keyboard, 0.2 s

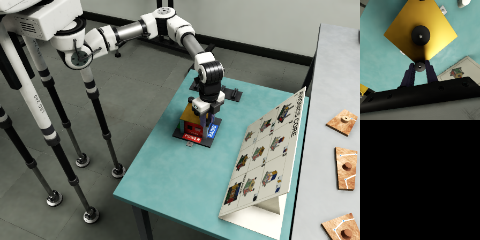R 94 774 722, 0 100 -1, 80 0 61, 26. Base. Camera 884, 0 73 69, 100 1 0

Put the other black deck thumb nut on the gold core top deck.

> w1 z10
